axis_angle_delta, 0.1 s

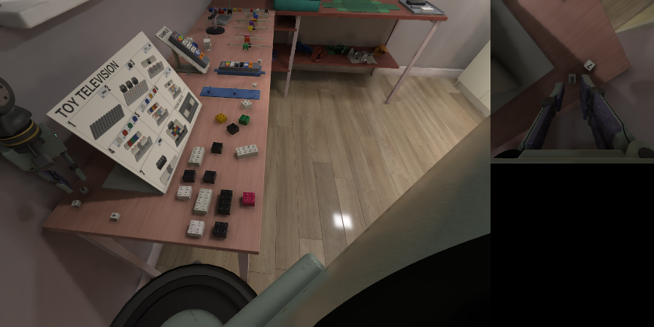R 723 140 58, 0 0 -100, -21 98 0, 25. Base. Camera 218 -44 494, 51 -37 -78, -58 -81 0

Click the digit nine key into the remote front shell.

position: 0.0 0.0 -1.3; gripper: 2.1
base: 0.0 0.0 0.0
